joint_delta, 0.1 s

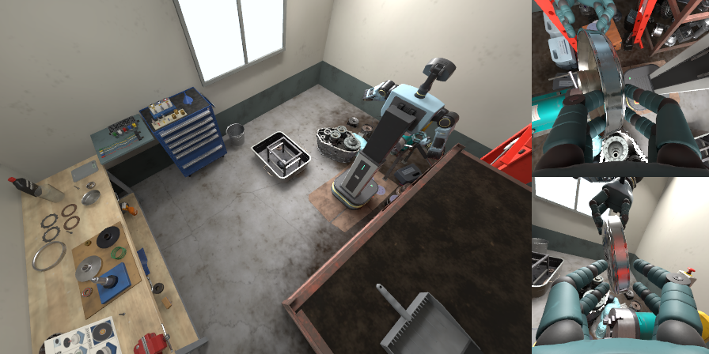R joints -8 21 -12 71 121 -76 -51, 353 -111 952, 21 98 2, 92 -20 34, 33, tips 18 -24 130, 19 25 131, -19 26 131, -19 -24 131. L joints 24 40 -53 111 71 -75 35, 327 43 992, -19 -50 -84, -96 27 6, 0, tips 19 9 126, 19 -5 126, -19 -6 125, -19 8 126. Torso joints 892. Base. Camera -1518 -357 2365, 29 45 -84, 79 -60 -5

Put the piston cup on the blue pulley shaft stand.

R467536543565518542576552t500472501i500528500m500528500r500471500 L490544522560487533469500t500475481i501529477m501530479r500462462 B500500500
